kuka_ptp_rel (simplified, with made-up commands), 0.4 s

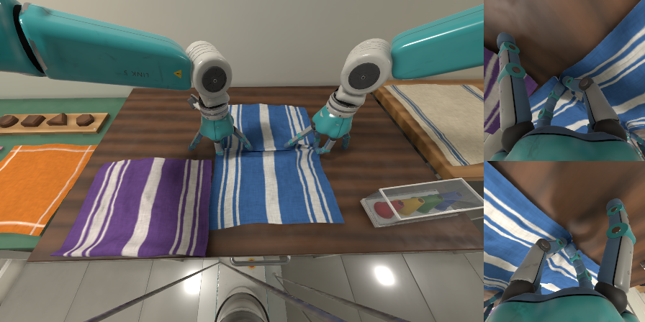R joints 58 39 -91 82 71 -58 -119, 434 -215 860, 0 1 -100, -100 1 0, 0, tips 0 -4 122, 77 0 121, 0 9 121, -85 0 118. L joints 57 14 -81 66 -117 70 66, 432 53 858, 0 -1 -100, 100 0 0, 0, tips 0 5 122, 85 0 118, 0 -8 123, -80 0 120. Torso joints 630. Base. Head -1 56. Camera 148 -1 1213, 56 -1 -83, -1 -100 0

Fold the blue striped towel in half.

R: PTP_REL {A1 5.65, A2 3.23, A3 0.99, A4 6.81, A5 3.62, A6 -4.52, A7 2.10}
R: SET_index({index_x -1.4, index_y 0.0, index_z 0.9})
R: SET_middle({middle_x 0.0, middle_y 0.6, middle_z 1.1})
L: PTP_REL {A1 3.72, A2 4.94, A3 2.51, A4 9.06, A5 2.69, A6 5.60, A7 2.82}
L: SET_ring({ring_x 1.2, ring_y 0.0, ring_z 0.0})
SET_torso({t1 1.0})
